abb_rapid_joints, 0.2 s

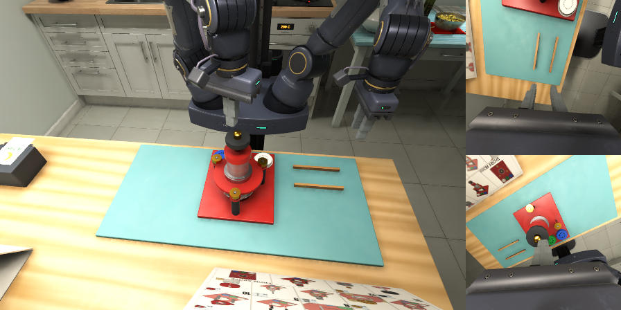R joints -41 37 -12 65 -10 90 55, 480 -5 1137, 0 0 -100, -39 -92 0, 0. L joints 43 11 48 98 -29 78 -73, 408 297 1070, 0 0 -100, -100 -9 0, 28. Torso joints 513. Base. Camera 912 59 1495, -67 -10 -73, -12 99 -3
T_ROB_R: MoveAbsJ [-41.0,36.6,-11.8,64.9,-10.3,89.6,54.5], vmax, fine, tool0;
T_ROB_R: g_MoveTo 0.0;
T_ROB_L: MoveAbsJ [43.3,10.9,48.2,98.2,-28.8,77.8,-73.2], vmax, fine, tool0;
T_ROB_L: g_MoveTo 27.8;
Set_torso [512.8];
Set_base [0.0,0.0,0.0];

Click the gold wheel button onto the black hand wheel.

T_ROB_R: MoveAbsJ [-40.9,29.7,-12.4,68.9,-11.5,92.3,52.7], vmax, fine, tool0;
T_ROB_R: g_MoveTo 40.0;
T_ROB_L: MoveAbsJ [43.3,10.9,48.1,98.3,-28.8,77.7,-73.1], vmax, fine, tool0;
Set_base [-0.1,-0.1,0.0];
